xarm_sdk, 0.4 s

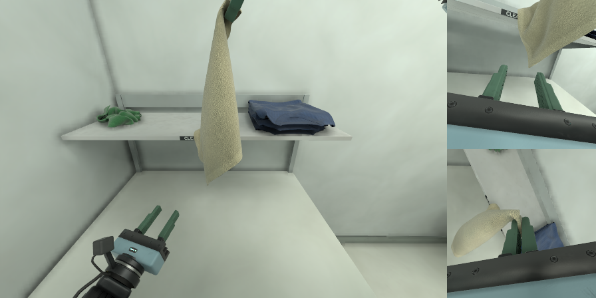R 564 -18 1550, 74 38 -56, 66 -21 72, 4. L 459 155 1095, 94 -30 13, -31 -95 -1, 46. Base. Head 0 26. Camera 147 0 1440, 90 0 -44, 0 -100 0
right.set_servo_cartesian([564.1, -17.7, 1549.8, 127.8, -23.8, 99.9])
right.set_gripper_position(30)
left.set_servo_cartesian([459.4, 154.6, 1095.3, -3.4, -82.5, 165.6])
left.set_gripper_position(352)
base.move(0.0, 0.0, 0.0)
head.move(0.0, 25.9)

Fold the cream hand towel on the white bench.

right.set_servo_cartesian([548.4, -24.7, 1556.3, 127.9, -23.3, 100.4])
right.set_gripper_position(46)
left.set_servo_cartesian([459.4, 154.5, 1095.3, -3.3, -82.5, 165.5])
left.set_gripper_position(357)
base.move(-0.2, 0.0, 0.0)
